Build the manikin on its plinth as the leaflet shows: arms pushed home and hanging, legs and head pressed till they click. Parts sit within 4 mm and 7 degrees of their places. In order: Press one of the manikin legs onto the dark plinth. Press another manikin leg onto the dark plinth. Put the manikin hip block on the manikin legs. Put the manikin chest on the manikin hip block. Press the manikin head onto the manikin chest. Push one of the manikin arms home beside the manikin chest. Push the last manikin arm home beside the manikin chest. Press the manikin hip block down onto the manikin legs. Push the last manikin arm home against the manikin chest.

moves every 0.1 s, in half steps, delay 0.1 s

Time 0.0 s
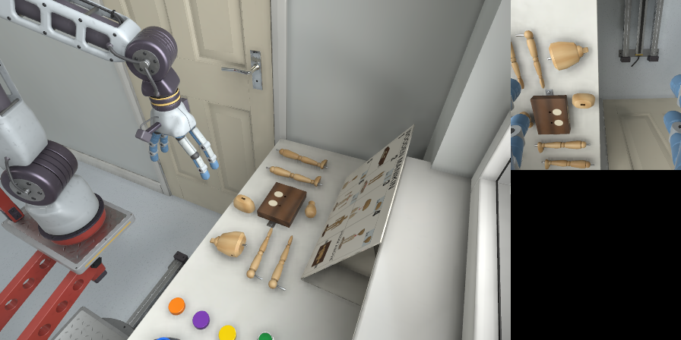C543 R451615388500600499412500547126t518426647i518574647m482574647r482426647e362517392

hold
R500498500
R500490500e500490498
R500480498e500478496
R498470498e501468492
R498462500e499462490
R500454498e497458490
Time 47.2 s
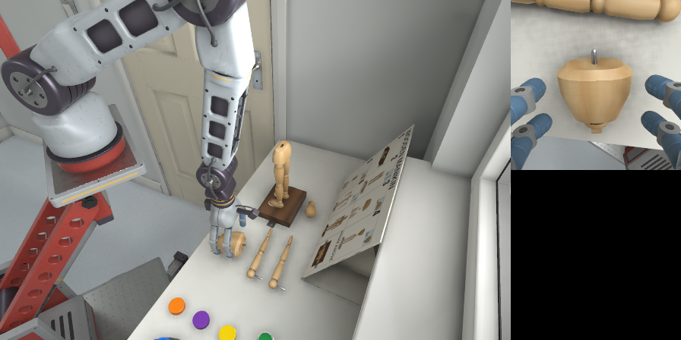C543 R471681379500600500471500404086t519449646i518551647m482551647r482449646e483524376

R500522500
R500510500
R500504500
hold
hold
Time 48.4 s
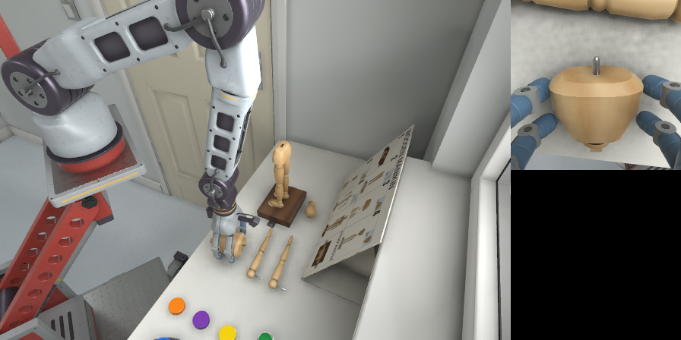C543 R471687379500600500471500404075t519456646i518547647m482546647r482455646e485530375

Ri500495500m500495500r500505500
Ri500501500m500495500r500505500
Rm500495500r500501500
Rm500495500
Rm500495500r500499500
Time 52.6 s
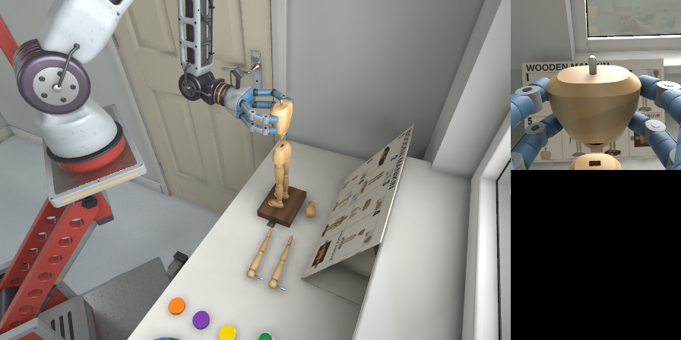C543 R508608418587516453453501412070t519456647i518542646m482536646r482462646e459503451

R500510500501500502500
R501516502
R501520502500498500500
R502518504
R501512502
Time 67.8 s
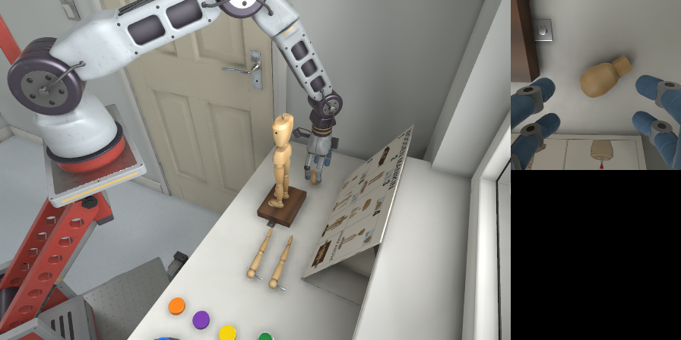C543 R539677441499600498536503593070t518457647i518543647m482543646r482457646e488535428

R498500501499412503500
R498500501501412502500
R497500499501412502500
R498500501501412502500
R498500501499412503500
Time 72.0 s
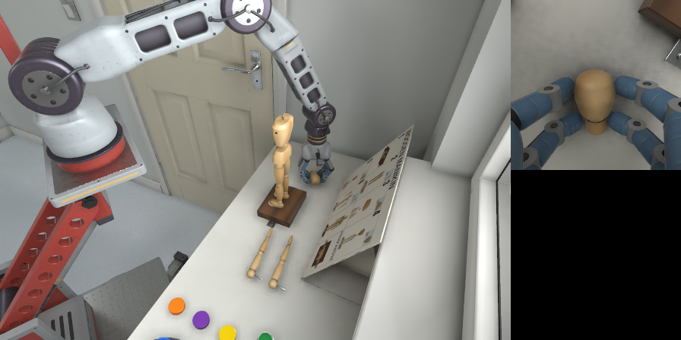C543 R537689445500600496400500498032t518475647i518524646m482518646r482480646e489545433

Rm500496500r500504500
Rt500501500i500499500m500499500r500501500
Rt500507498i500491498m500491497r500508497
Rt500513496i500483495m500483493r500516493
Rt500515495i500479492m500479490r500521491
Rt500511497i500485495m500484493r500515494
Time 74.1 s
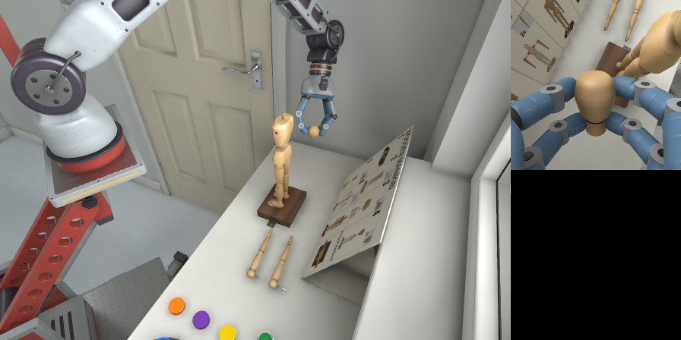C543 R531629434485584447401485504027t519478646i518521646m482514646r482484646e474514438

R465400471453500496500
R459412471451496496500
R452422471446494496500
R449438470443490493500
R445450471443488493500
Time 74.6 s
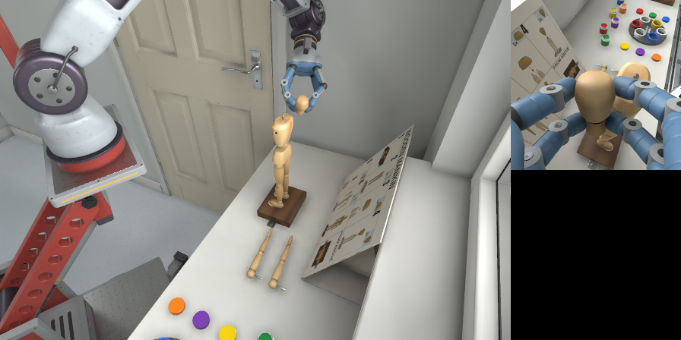C543 R522605426489559420401491507027t519478646i518521646m482514646r482484646e466505443

R450462476450488494500
R459472480457488495500
R470482486470490497500
R480490492481492498500
R490496494490496498500t500509497i500487495m500487494r500513495
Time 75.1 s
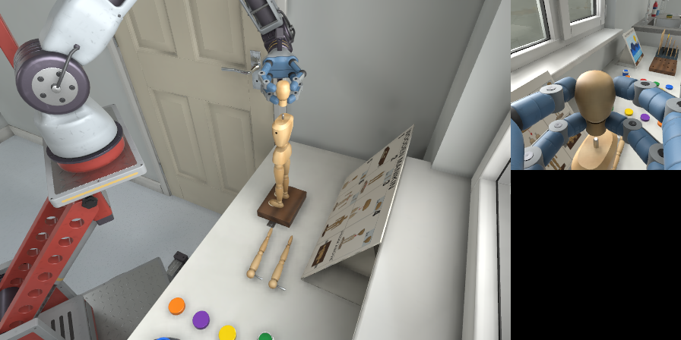C543 R510592419502517401400499498027t519478646i518521646m482514646r482484646e462504449

hold
Rm500487495
hold
hold
R500506500
R503512501
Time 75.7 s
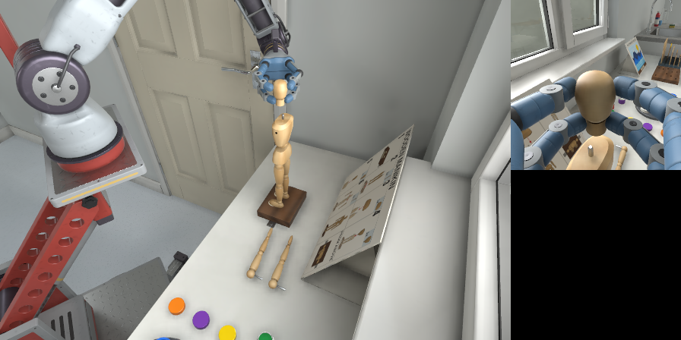C543 R509592418504513401400500496028t519478646i518522646m482515646r482484646e461505450

R507522501501500502500
R509526500
R506522499
R504516500
R503508501
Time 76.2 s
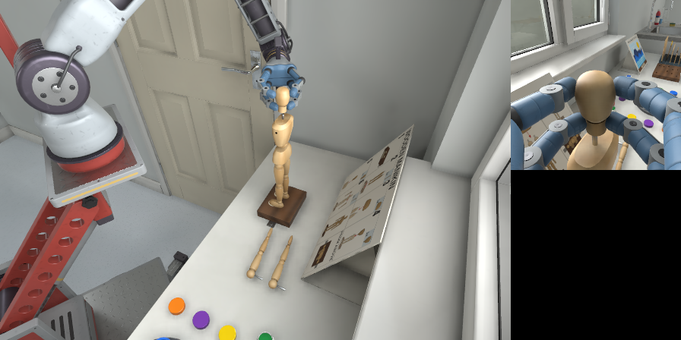C543 R510596418504513401400499496028t519478646i518522646m482515646r482484646e464509451

hold
hold
R500502500
hold
R500504500
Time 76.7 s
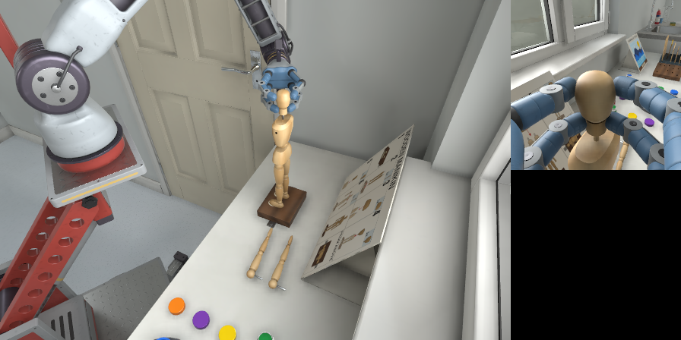C543 R510598418504513401400499496028t519478646i518522646m482515646r482484646e465510451

R500508500
R500510500
R500510500
R500508500
hold
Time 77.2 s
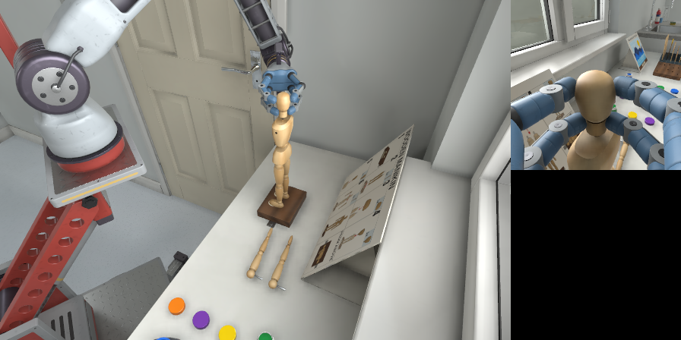C543 R510600418504513401400499496028t519478646i518522646m482515646r482484646e465511452

Rt500510497i500484495m500484494r500515494
Rt500512496i501481494m501482493r501517493
Rt500513495i501479492m501480491r501519491
R500504500t499520492i500471487m500472486r500528486
R500506500t499522491i501469485m501470484r501530484
R500508500i501468485
R500510500m501469483
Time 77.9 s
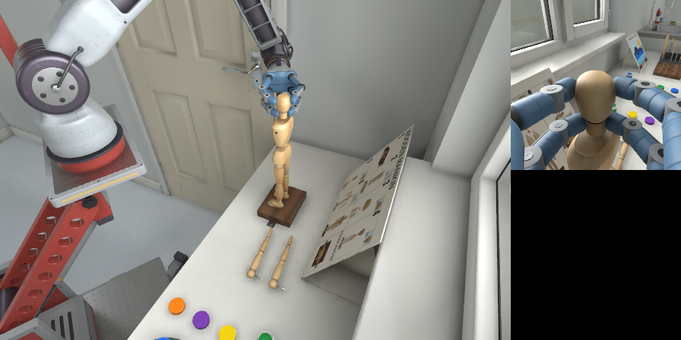C543 R510601418504513401400499496027t518478646i518521646m482514646r482485646e466512452

R500510500
R500512500
R500510500
R500508500
hold
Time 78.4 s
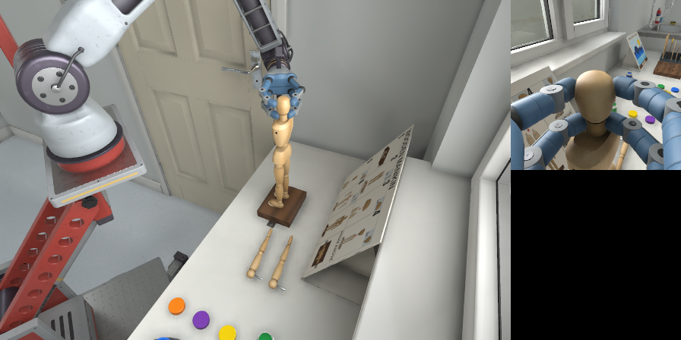C543 R510603418504513401400499496027t518478646i518521646m482514646r482485646e466513452

hold
R500504500t500512496i500483494m500484493r500516493
R500500500t500501500i500499500m500499500r500501500
Rt500499500i500501500m500501500r500499500
hold
Rt500499500
Ri500500499m500500499r500500499
Rt500495500i500504500m500505500r500495500
R501500502t500491500i500509500m500513500r500487500
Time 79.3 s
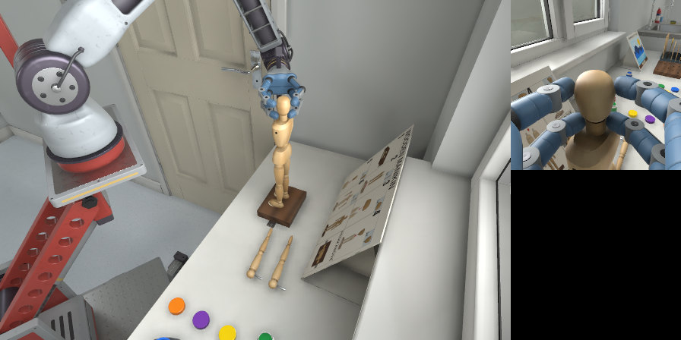C543 R510603418504513401400499496032t518475646i518523646m482517646r482482646e466513452

R501498511t500493500i500508501m500514501
R499492521t500498500i500504500m500509500r500492500
R496482529t500501500i500500501
R496470531t500502500m500501500
R494452519
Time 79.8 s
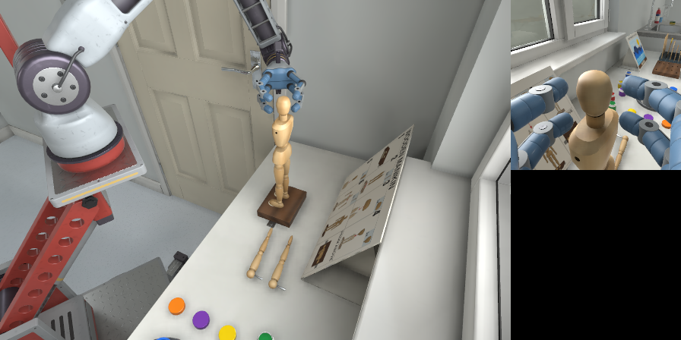C543 R510600423504513401400499496046t518469646i518531647m482530646r482470646e465512454

R490436498
R487426484
R487422478
R488420477
R488426477
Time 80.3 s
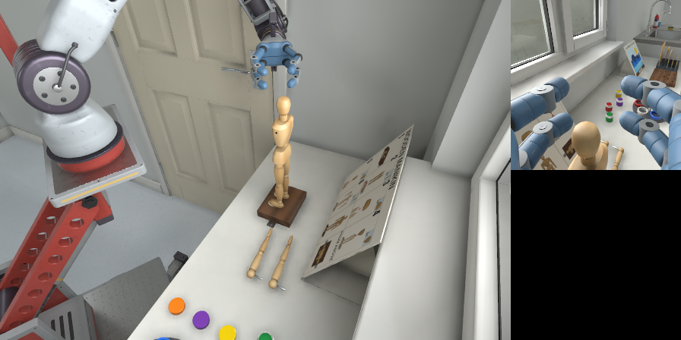C543 R507581421504513401400499496044t518470646i518530647m482530646r482470646e457499450

R489442483
R492460488
R497482495
hold
hold
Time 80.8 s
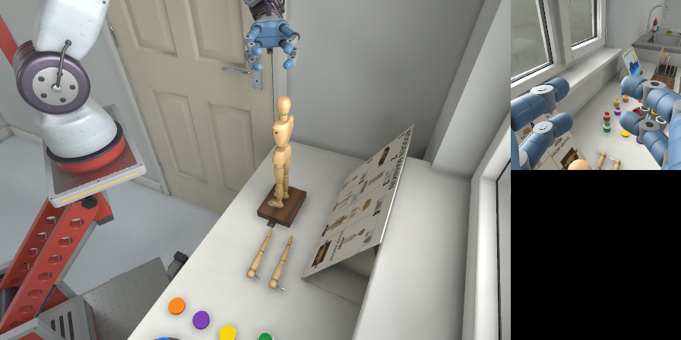C543 R505570417504513401400499496044t518470646i518530647m482530646r482470646e450490444

R500500500
B499499499
R500500500501500502500 B493495491
B481488476
B468480459
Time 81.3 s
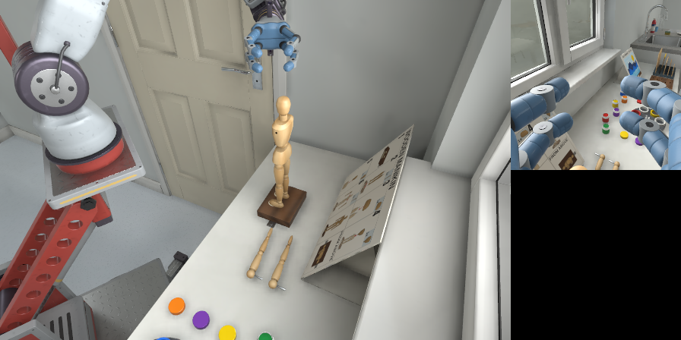C543 R505570413502513401400499498044t518470646i518530647m482530646r482470646e451490442

B458473447
B455468441
B457466441
B463468447
B473474459
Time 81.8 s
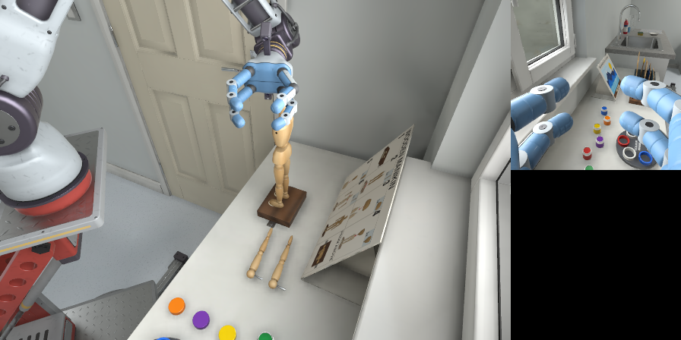C543 R497570362484513402401499516044t518470646i518530647m482530646r482470646e449490398

B484483474
hold
hold
hold
hold
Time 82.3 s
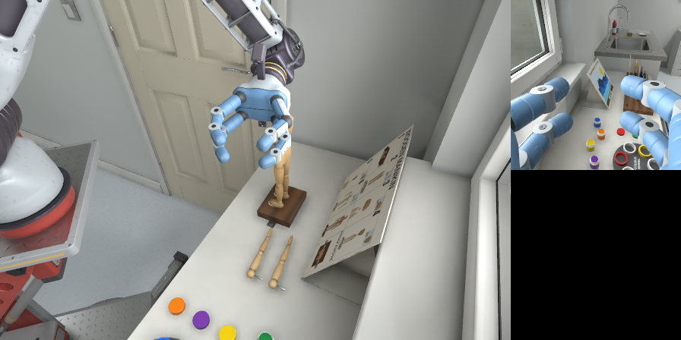C543 R492570339476513404403499524044t518470646i518530647m482530646r482470646e447490379

hold
hold
R500510503502504493500t500502500i500497499m500498500r500501500
R500520503503508483500t500505500i500494499m500495500r500504500
R503536506507516472500i500495500
R503550509507522461500t500504500m500496500r500504500
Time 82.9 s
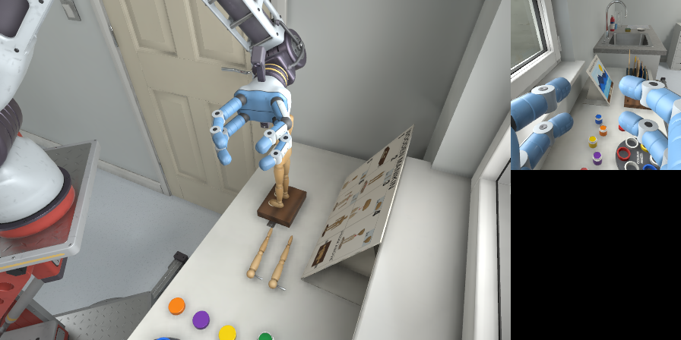C543 R492572339474516405404504527039t518472646i518527646m482528646r482471646e448491379

R504566513509530451500t500501500i500499500m500499500r500500501
R502574514510536444500t500506499i500491498m500491498r500508499
R507580516509540439500t500501500i500499500m500499500r500501500
R508580517509542439500t500501500i500498500m500498500r500502500
R506580519508546441500t500498501i500504501m500503501r500499501
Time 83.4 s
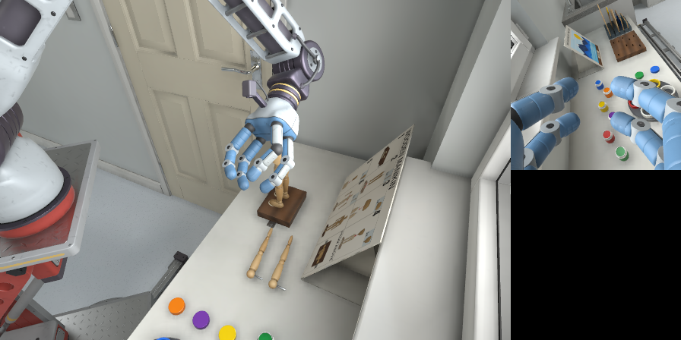C543 R493591343461539417427542554026t518478646i518520646m482521646r482477646e454496378

R506580519506548442500
R509580519506550445500
R509580519506552445500i500501500
R512578519506554448500
R513578520503556451500
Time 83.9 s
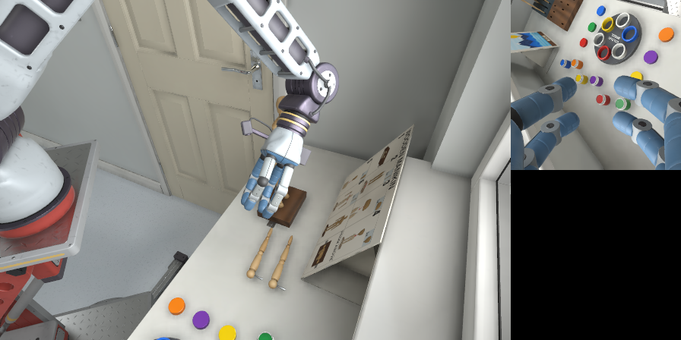C543 R494614348456566439487563577032t518476647i518524647m482524646r482476647e459501373

R513580520503560453500
R512578522504562455500
R512578519506562456500
R513578520504564458500
R513578520504566461500
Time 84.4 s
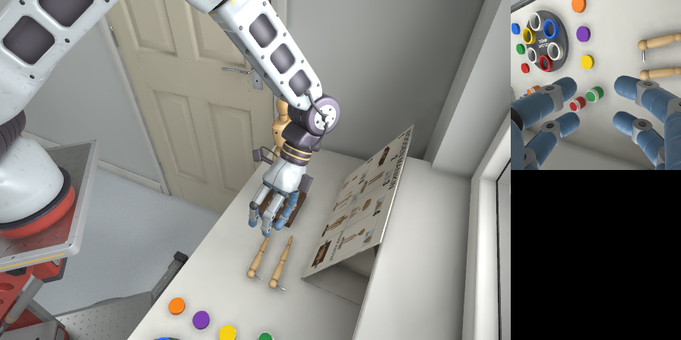C543 R498636355462586465555551566032t518476647i518524647m482524646r482476647e464506368

R513578520505568465500
R513578520507568466500
R513578520507568466500
R514576517505570468500
R512576516507570469500
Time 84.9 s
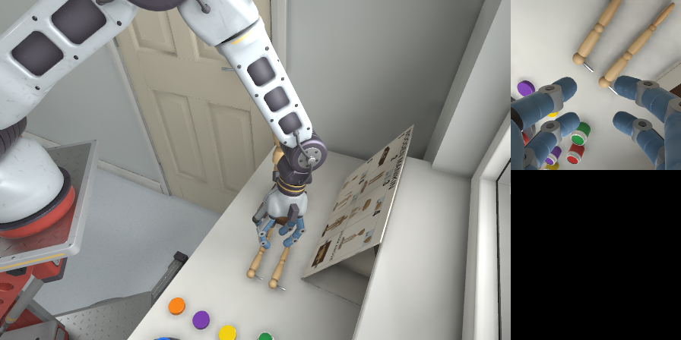C543 R502658361479597488596523517032t518476647i518524647m482524646r482476647e469514364

R511566512505562473500
R505554506505552479500
R504538504505536485500
R501524501503524489500
R500512503
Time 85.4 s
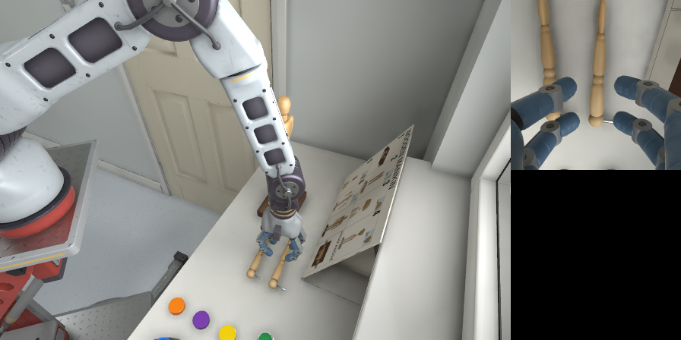C543 R505674364497600499594503466032t518476647i518524647m482524646r482476647e473522362

R500504500500504497500
hold
hold
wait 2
R500500503
hold
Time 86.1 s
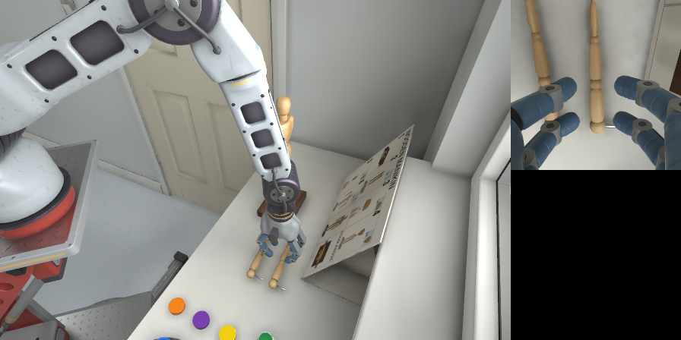C543 R505676365500600500592500461032t518476647i518524647m482524646r482476647e473523362

hold
hold
R501512501
R501524501
R503538500
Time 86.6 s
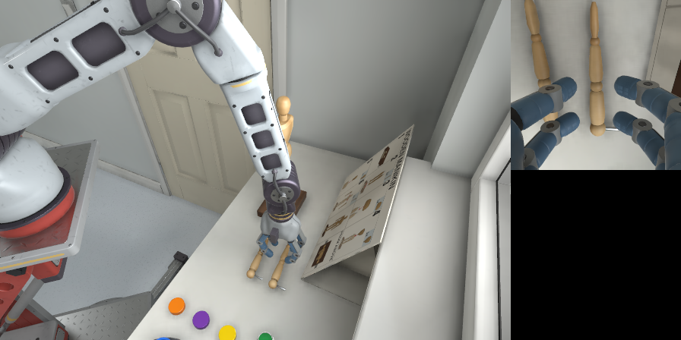C543 R505678365500600500592500461032t518476647i518524647m482524646r482476647e474524363

R503548500
R501546501
R500534500500498500500
R500522500
R500512500500500500500
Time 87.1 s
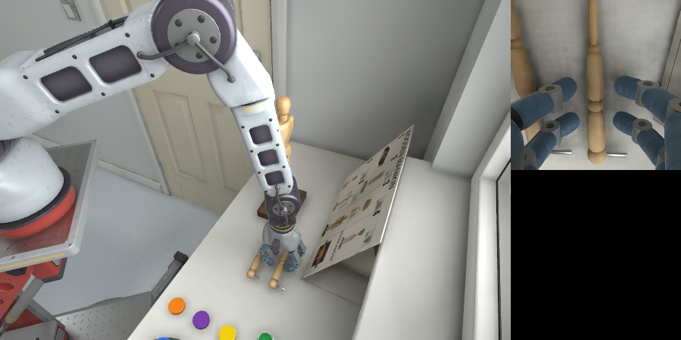C543 R506688365500600500592500462032t518476647i518524647m482524646r482476647e477533363

R500504500
hold
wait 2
R499502501t500504500i500497500m500497500r500504500
R497504500t500506500i500495500m500495500r500506500
Rt500506500
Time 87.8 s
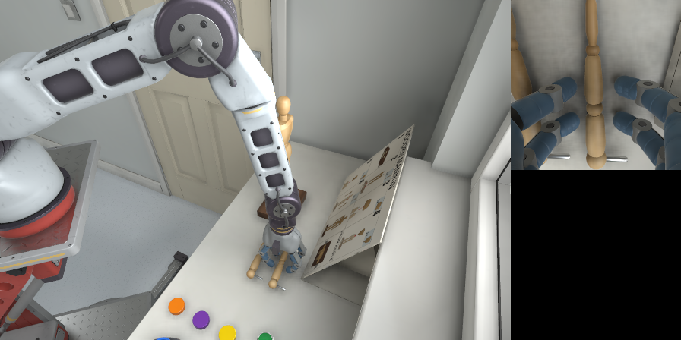C543 R506689365500600500592500462030t518477647i518524647m482523646r482477647e478535363

Rt500506500i500495500m500495500r500506500
Rt500506500i500495500m500495500r500506500
Rt500506500i500495500m500495500r500506500
Rt500506500i500495500m500495500r500506500
Rt500503499i500496499m500496499r500505498
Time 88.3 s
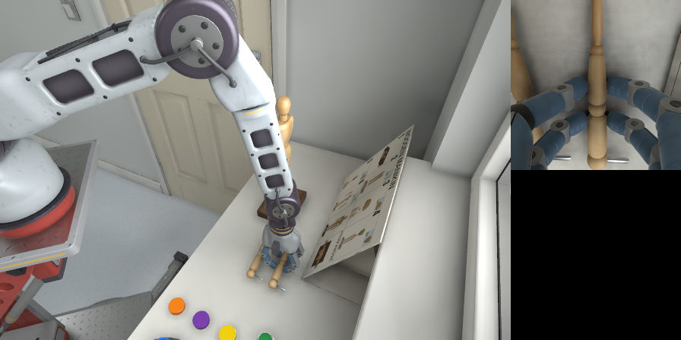C543 R505690365500600500592500462014t518487647i518517647m482517647r482485647e478535363

Rt500508496i500488495m500488495r500513494
R500502500t500513493i500480491m500480491r500520490
Rt500515493i500478490m500478490r500522490
Rr500521490
hold
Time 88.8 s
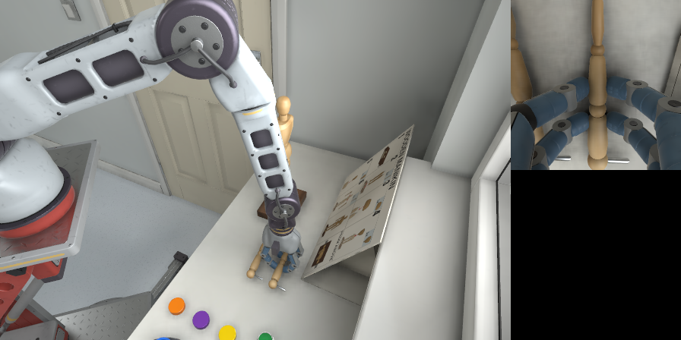C543 R505690365500600500592500462010t518489646i518515646m482515646r482487646e478535363

hold
R500490500
R501480501
R500460506499494501500
R498440510496486504500
R492418515490476507500
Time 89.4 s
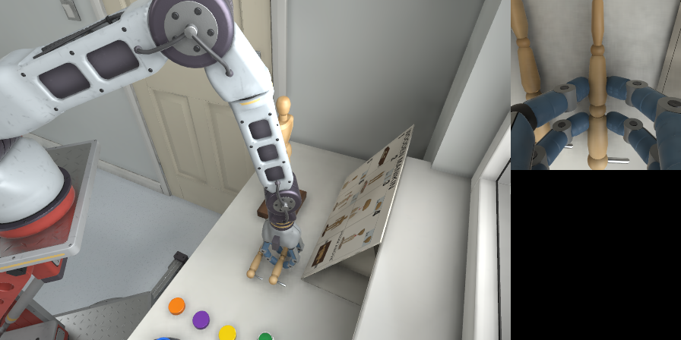C543 R505685366499600499593500463010t518489646i518515646m482515646r482487646e477531364

R487404521483466508500
R481392526476454506500
R478388529469448502500
R473390533463444499500
R473396536461444496500
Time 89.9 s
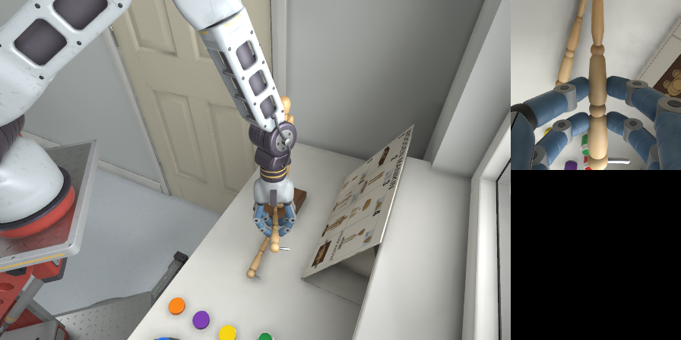C543 R501656372500597477600500502010t518489646i518515646m482515646r482487646e465509375

R476404539456444491500
R479412542455446487500
R483420546455448484500
R487428548455450481500
R490434551457452477500
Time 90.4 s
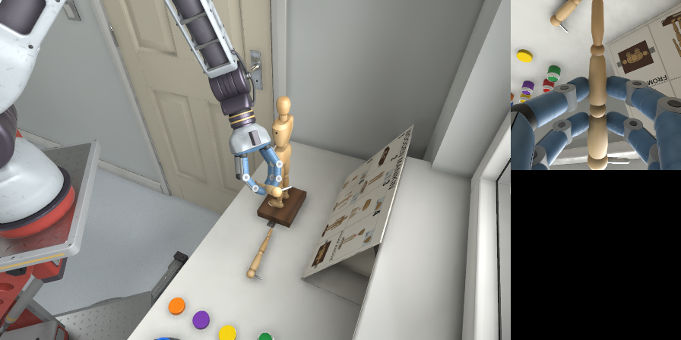C543 R496630382530580448586501551010t518489646i518515646m482515646r482487646e445494393

R490434551459454473500
R491436552459456470500
R494440552460456469500
R494448549466462472500
R493456542473468476500
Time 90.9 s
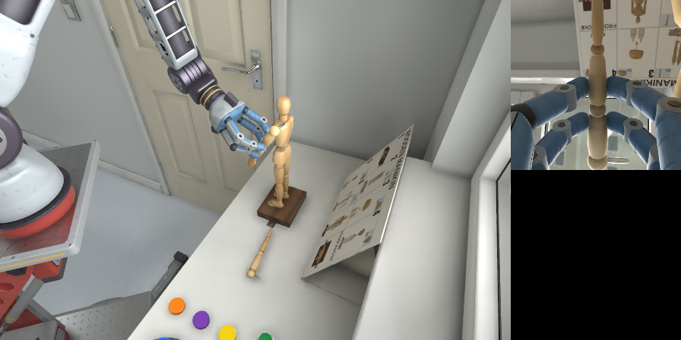C543 R495612397570546446558507581010t518489646i518515646m482515646r482487646e432492409

R495468530481476482500
R496480520488484487500
R498490510493492493500
hold
hold
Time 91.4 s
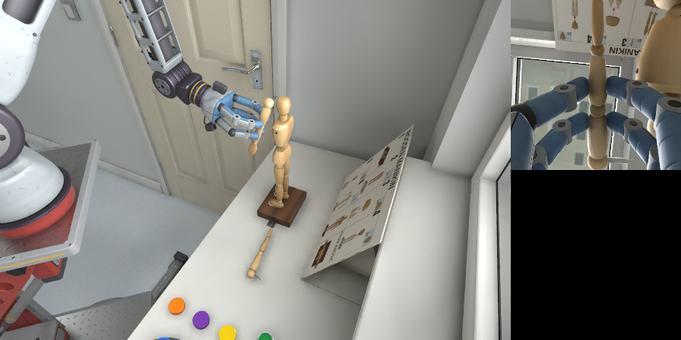C543 R494605404583530454545511589010t518489646i518515646m482515646r482487646e427493415

hold
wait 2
R499510499
R499522499500498500500
R500538497501496501500
R499552496501496501500
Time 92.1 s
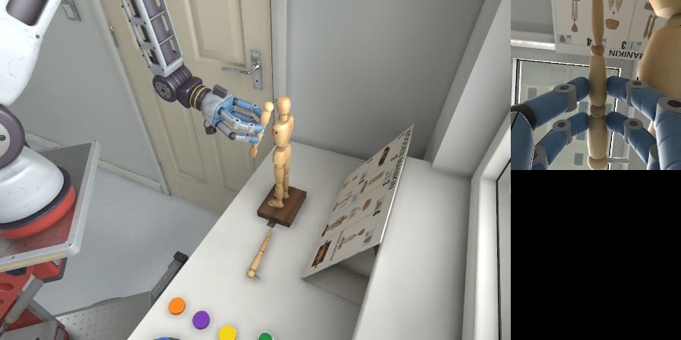C543 R494608403584530455544511589010t518489646i518515646m482515646r482487646e429495416

R499560496501496501500
R499562496504494502500
R497560494t500513494m500478490r500520491
R497556497501496501500
R499544499501496501500
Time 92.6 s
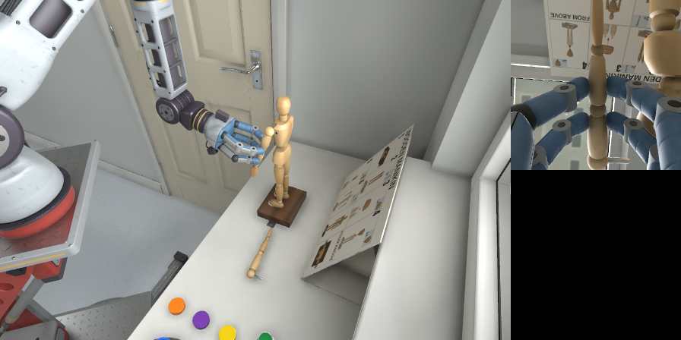C543 R494623402585532458541509591010t518489646i518515646m482515646r482487646e436508422

R497530497
R499514499501498501500
hold
hold
hold
